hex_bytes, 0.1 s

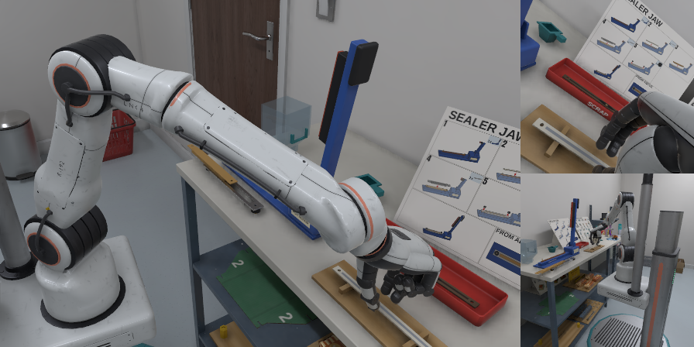R 231 614 591, 4 100 2, 83 -4 55, 23, tips 21 44 176, 33 88 178, 9 88 178, -14 57 94, -31 55 85. Base. Camera 670, 1 52 86, 100 -1 0

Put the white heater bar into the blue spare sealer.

7FA801858800800800C7E800800800800800800800800800800800800800800800800800800
